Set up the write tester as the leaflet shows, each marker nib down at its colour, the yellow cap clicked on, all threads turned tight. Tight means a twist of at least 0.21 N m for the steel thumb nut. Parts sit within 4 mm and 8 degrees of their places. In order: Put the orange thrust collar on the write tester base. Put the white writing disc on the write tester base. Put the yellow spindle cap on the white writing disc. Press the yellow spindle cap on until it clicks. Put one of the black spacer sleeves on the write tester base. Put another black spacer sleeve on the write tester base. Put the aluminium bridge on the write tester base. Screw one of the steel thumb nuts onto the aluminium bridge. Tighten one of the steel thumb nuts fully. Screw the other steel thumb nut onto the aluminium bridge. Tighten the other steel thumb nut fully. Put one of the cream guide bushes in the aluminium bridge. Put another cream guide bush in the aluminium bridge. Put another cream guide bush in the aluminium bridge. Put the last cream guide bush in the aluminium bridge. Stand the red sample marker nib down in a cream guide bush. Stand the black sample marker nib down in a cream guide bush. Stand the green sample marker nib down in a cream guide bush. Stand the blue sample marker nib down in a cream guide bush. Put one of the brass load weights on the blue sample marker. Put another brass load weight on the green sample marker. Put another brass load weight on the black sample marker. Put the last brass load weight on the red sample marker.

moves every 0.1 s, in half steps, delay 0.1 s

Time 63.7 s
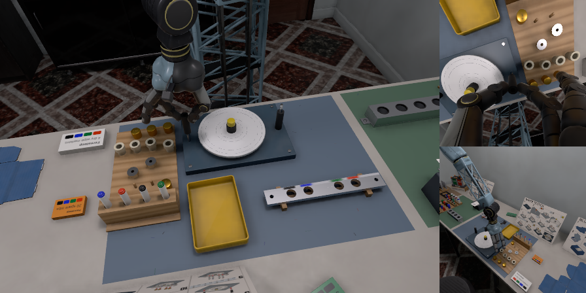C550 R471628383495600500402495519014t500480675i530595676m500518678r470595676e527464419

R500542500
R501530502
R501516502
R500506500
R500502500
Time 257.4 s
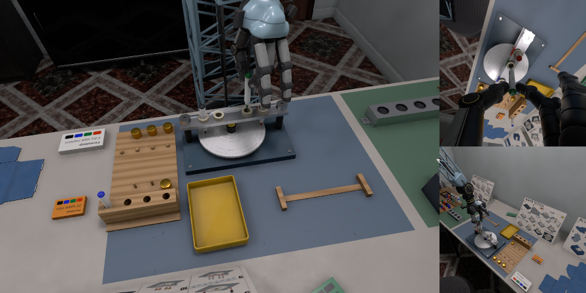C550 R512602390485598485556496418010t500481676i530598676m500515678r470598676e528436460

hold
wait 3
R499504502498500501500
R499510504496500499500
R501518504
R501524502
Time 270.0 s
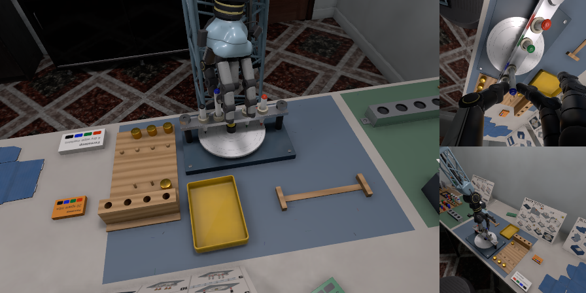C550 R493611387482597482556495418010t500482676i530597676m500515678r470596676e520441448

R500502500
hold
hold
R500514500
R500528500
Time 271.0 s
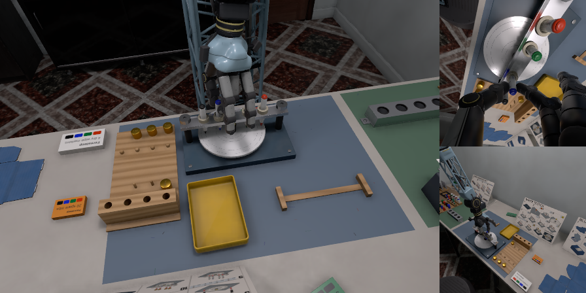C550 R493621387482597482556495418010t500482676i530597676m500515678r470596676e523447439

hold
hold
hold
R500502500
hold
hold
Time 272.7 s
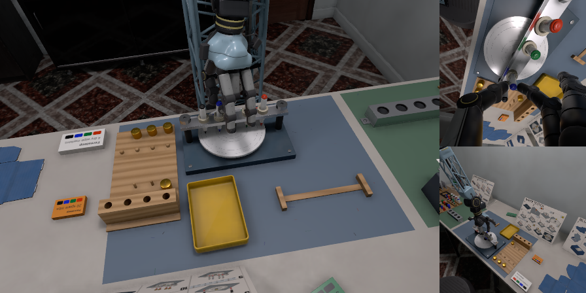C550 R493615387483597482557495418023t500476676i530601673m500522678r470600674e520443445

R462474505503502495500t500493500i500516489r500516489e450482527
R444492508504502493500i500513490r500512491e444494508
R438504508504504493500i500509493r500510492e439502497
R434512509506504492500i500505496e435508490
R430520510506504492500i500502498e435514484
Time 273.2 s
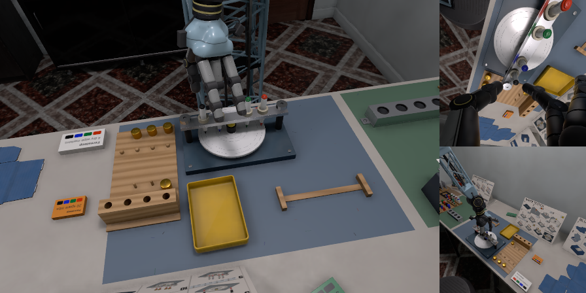C550 R480611388487598485555494416039t500468676i530623658m500530679r470622659e505441448

R426528511505504490500e431518479
R417536514505504490500i500501499e424526470
R413544515505502490500i500504496e421534467
R417548514505504490500e418538468
R422550513505504490500e415542473
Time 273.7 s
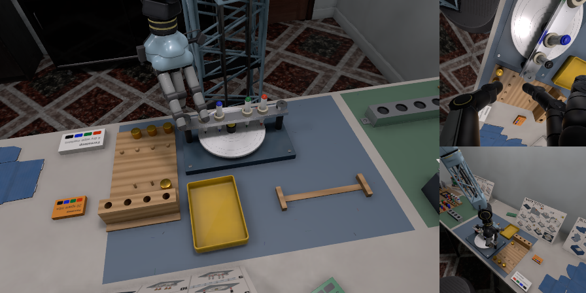C550 R458621392495599491552495415039t500468676i530622659m500530679r470624657e485449440

R426556511506502492500e413548474
R433560512504502493500e417552474
R452558508503502495500e432546476
R471550507501502498500
R488536503
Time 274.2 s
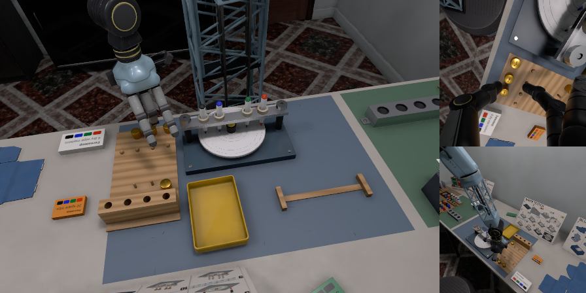C550 R442636394502600496549496413039t500468676i530622660m500530679r470624657e465462432

R496520501
R500508500
hold
R500500500
hold
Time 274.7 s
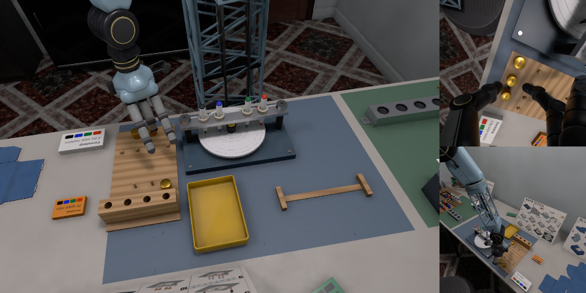C550 R441640394502600496549495413039t500468676i530622660m500530679r470624657e463464431

hold
R500518500
R502534501
R502538501
R502528501
R502514499
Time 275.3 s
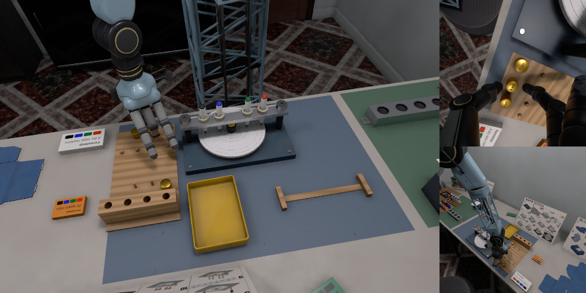C550 R441647394502600496549495413039t500468676i530622660m500530679r470624657e460469428

hold
R500500500
hold
Rt500502500i500503497m500497500
Rt500506500m500494500
Rt500509500m500491500
Rt500505500m500494500
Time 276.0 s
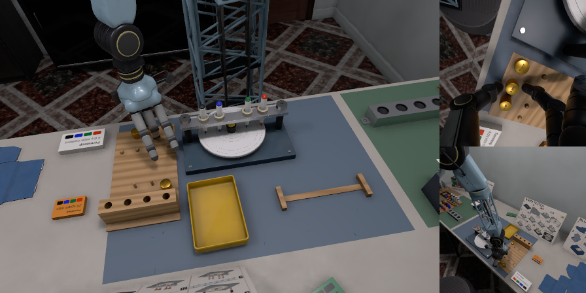C550 R441648394502600496549495413032t500471676i530621660m500526679r470624657e460469427

Rt500505500m500494500
Rt500502499i500503497m500496498
Rt500506498i500501499m500490496r500496504
Rt500510497i500497503m500485494r500493506
R500496500t500510496i500494505m500484494r500493506
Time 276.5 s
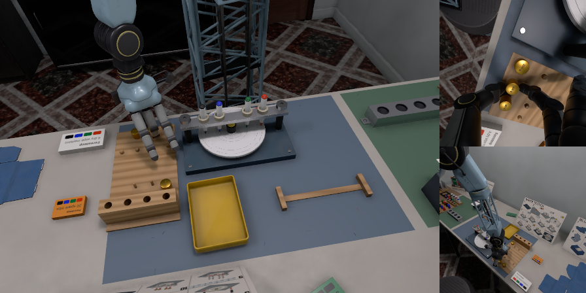C550 R441648394502600496549495413023t500475676i530620662m500521678r470623659e460469427

R502478499t500511496i500493506r500492506
R508458500i500492505r500492506
R522436496i500494504r500492506
R535420492t500510497i500493504r500492505
R551416489i500492505r500493505
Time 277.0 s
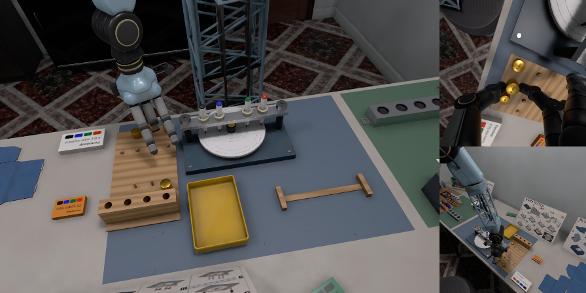C550 R444637394502600495549495413022t500476675i530609669m500521678r470610668e468459433

R563422488
R568430484i500494503r500496502
R573434485r500502499
R576438484i500497501r500502498
R580442482i500496502r500499500
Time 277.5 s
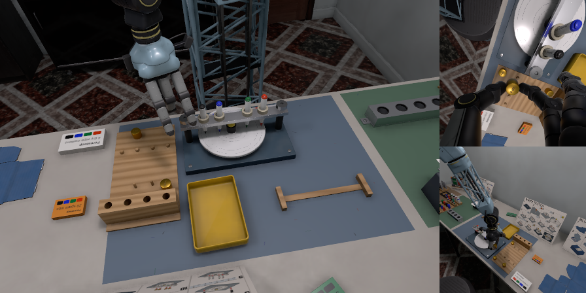C550 R462617390502600495549495413022t500476675i530599674m500521678r470606672e489446443

R582448482
R582452482i500496502r500495503
R578460481r500495503
R568472484e549488517
R553488488e537496504
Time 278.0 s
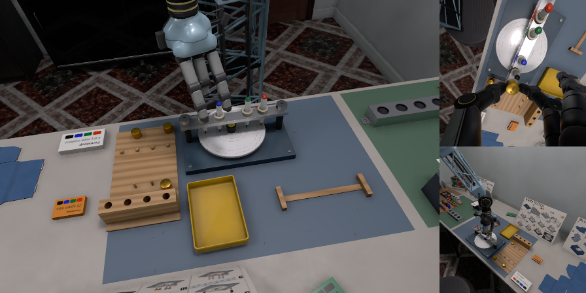C550 R484605386502600495549495413022t500476675i530595676m500521678r470600674e504440450

R539502492e519502494
R519512494e505506488
R504516499e498508486
R500510500e495506491
Re498502499
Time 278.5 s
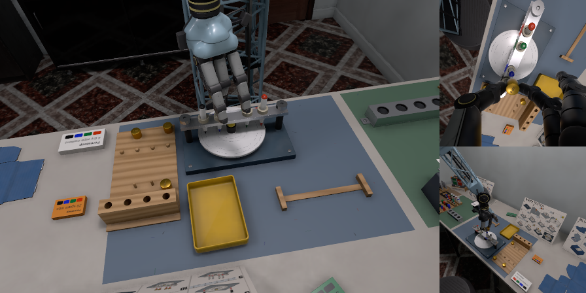C550 R491607385502600496549496413022t500476675i530595677m500521678r470599675e507441448

hold
hold
hold
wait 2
R506502505498500501500
R509504508496500499500
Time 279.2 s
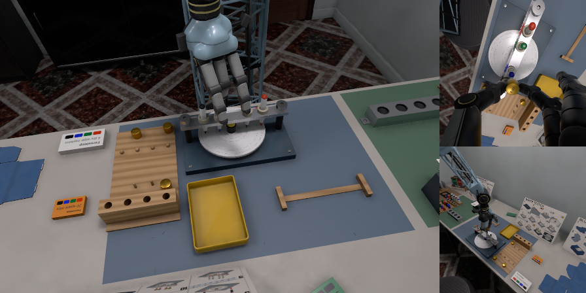C550 R491607385502600495549495413022t500476675i530595677m500521678r470599675e507441448

R511504509
R511504507497500497500
R507512502
R502522501
R502528501
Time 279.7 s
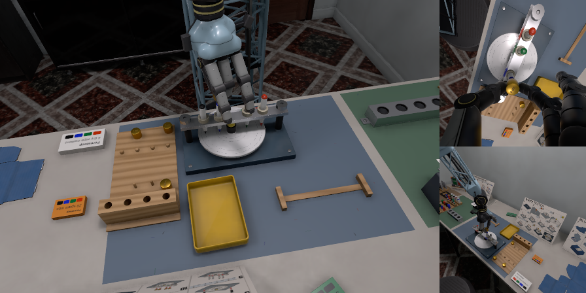C550 R493610386504600493549492413022t500476675i530595677m500521678r470599675e505441447

R501526502
R499518502
R498510501
R500506500
R500506500
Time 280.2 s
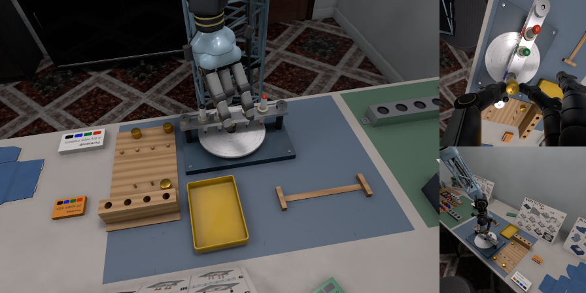C550 R493615387504600493549492413022t500476675i530595677m500521678r470599675e504444443

hold
hold
hold
R500500500
R500502500
hold
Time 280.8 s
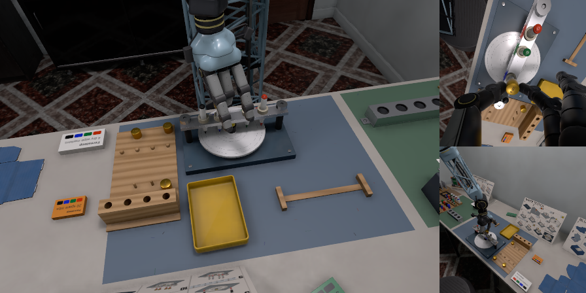C550 R493615386504600493549492413022t500476675i530595677m500521678r470599675e504444443

hold
Rt500508497m500488496
Rt500503499m500496499
Rt500499500m500501500
hold
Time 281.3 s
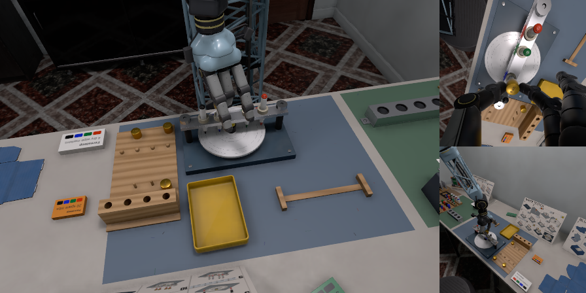C550 R493615387504600493549492413024t500475675i530595677m500522678r470599675e504444443

Rt500499500
R500498500t500499500m500500499
R500480500t500497500m500502500
R498460501t500492500i500510495m500508500r500508495
R490454503500504500500t500492500i500517491r500514491
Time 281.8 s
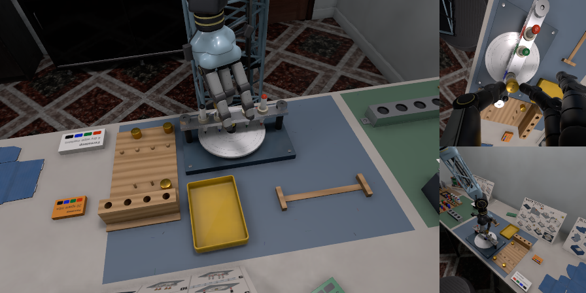C550 R493611387504600493549492413031t500472676i530597676m500526678r470600674e504442446

R479466506500508500500t500496500i500522486m500505500r500519487
R453490512502518499500i500518487r500515489
R427512520502528501500i500512491r500512491
R409532525502534501500i500507494r500507494
R405546526502534499500i500504497
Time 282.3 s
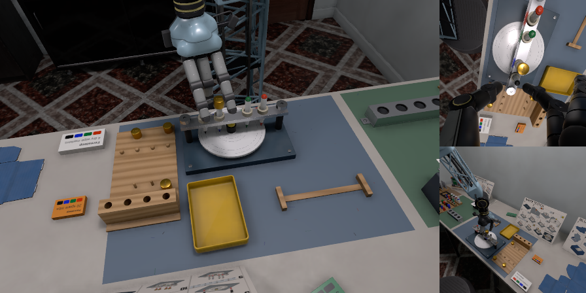C550 R478610390502600493531493405040t500467676i530622659m500530678r470624658e500441448

R409556525502534499500r500501499
R415564523502532501500r500505496
R427572520503528503500r500505496
R438578516502524501500
R456576513501516502500
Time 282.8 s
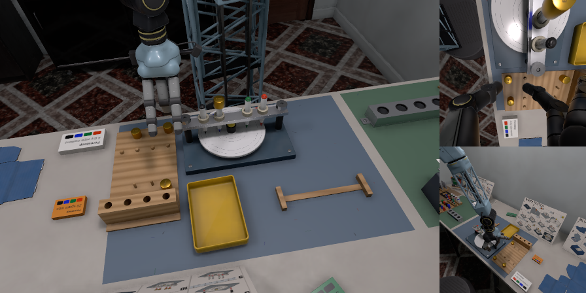C550 R456629396501600496503496400040t500467676i530624657m500530678r470624657e483453434

R473568508499508502500
R490548503499504502500
R498530501
R502512501i500500499
hold
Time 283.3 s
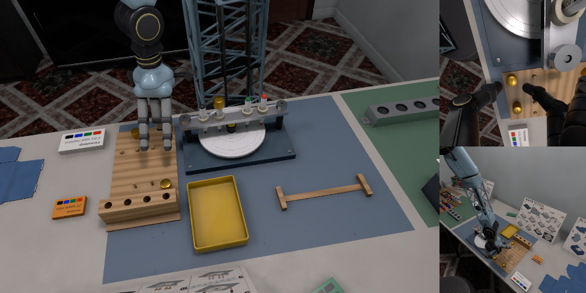C550 R453640397500600496499496400040t500467676i530624658m500530678r470623658e475462427

Ri500501499
R500500500
hold
hold
hold
R500518500
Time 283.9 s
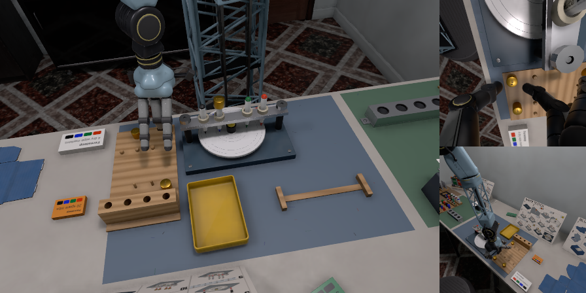C550 R453640397499600496499496400040t500467676i530625657m500530678r470623658e475461428

R498536501
R498538501
R500528500
R502516501
hold
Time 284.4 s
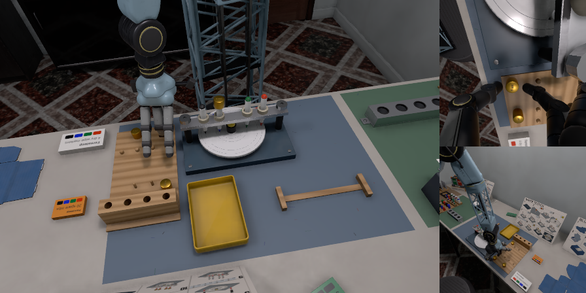C550 R453648397499600496499496400040t500467676i530625657m500530678r470623658e470468423

hold
hold
Rt500501500m500498500
R500500500500498500500t500505500m500495500
Rt500508500m500492500
